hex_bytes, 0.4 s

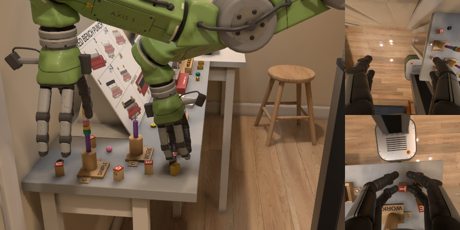R 20 505 923, 24 97 -3, -14 0 -99, 15, tips 18 -15 147, 18 16 146, -18 17 147, -18 -17 147. L -182 335 695, 0 100 0, 7 0 100, 126, tips 18 74 147, 18 -74 147, -18 -74 147, -18 74 147. Base. Camera 542, 0 40 91, 100 0 0

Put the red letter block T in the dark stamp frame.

800800800800800800FFF8008A67BD80071B7A080070778C8008F978B800800800800800800000800800800800800800800800800800800800800800800
